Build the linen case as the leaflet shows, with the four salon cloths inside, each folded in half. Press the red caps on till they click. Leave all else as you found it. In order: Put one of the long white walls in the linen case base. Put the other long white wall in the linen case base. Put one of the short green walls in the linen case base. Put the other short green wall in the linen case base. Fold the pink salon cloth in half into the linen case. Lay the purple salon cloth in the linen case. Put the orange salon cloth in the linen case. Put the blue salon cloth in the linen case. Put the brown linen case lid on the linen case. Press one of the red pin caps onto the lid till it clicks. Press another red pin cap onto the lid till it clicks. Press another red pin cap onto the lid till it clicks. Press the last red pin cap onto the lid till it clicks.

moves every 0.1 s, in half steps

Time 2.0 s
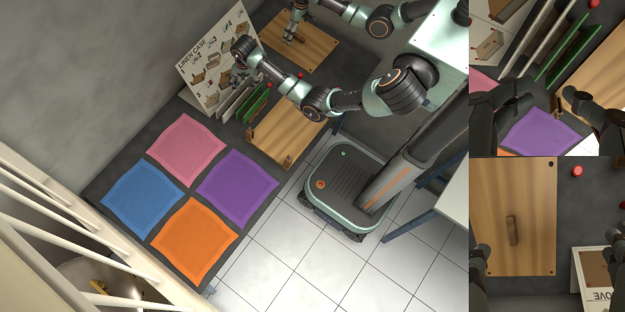C568 R558844538500600500439500421126t500425646i512574647m488574647e627786497 L501835464500600500600500491030t500526645i512479646m488479646e565789416

L488502532502534501500t500498500
L488502532500534500500
L488502532500534500500t500499500
L487502534500534500500i500499500m500499500
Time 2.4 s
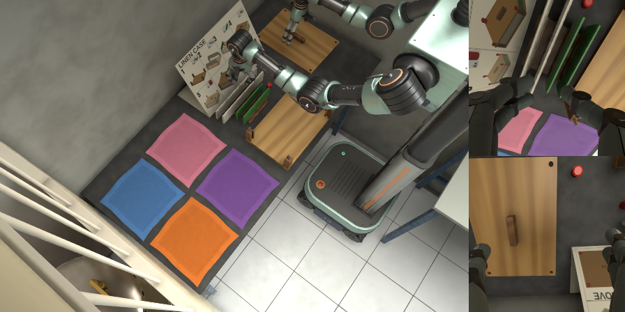C568 R558843538500600500439500421126t500425646i512574647m488574647e627786497 L498836470501600500594499467029t500524646i512478647m488478647e562784421

L488502532502532501500
L489502535501534503500
L489504530501534503500
L490500528500530500500
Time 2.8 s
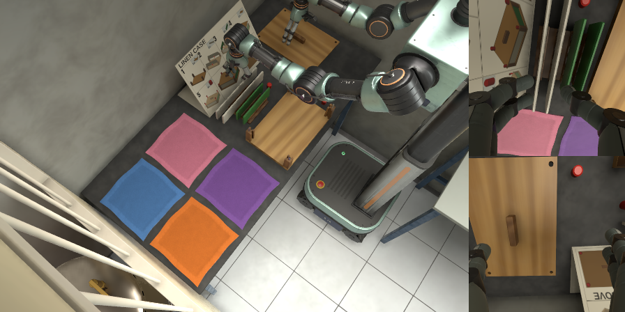C568 R558844538500600500439500421126t500425646i512574647m488574647e627786497 L495837477500600500584500446030t500524646i512477647m488477647e558778427

L493500521500522500500
L497498514502514501500
hold
hold
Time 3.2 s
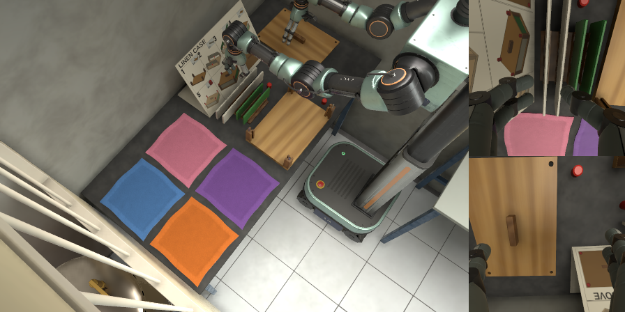C568 R558844538500600500439500421126t500425646i512574647m488574647e627786497 L494837480500600501579500439030t500524646i512477647m488477647e556774429

hold
hold
hold
L504496497
hold
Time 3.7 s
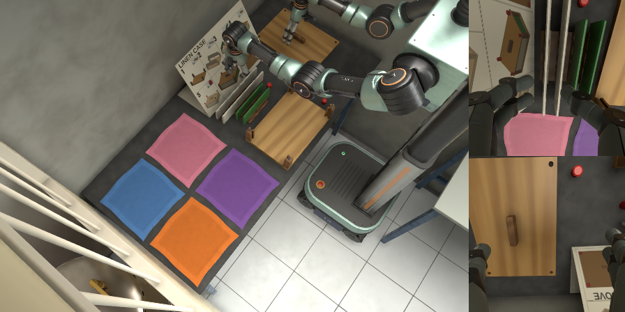C568 R558844538500600500439500421126t500425646i512574647m488574647e627786497 L494837480500600501579500439030t500524646i512477647m488477647e556774429

hold
hold
R503502499 L504502497
R503516499e497514505 L504516497e495510504
R503534499e497532505 L504534497e495526504
